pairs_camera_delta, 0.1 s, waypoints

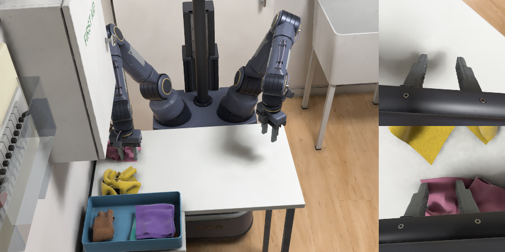R -228 116 1811, 5 75 66, -100 0 8, 40. L 290 31 1736, 4 75 66, 52 54 -65, 43. Base. Camera 2169, -5 -75 -66

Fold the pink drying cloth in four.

R: position x=+0 y=+1 z=+1 rotation rx=+0.1 ry=+0.2 rz=-0.1 grip=-6 | L: position x=+0 y=+0 z=-1 | base forward=+0 left=+0 turn_left=+0.0
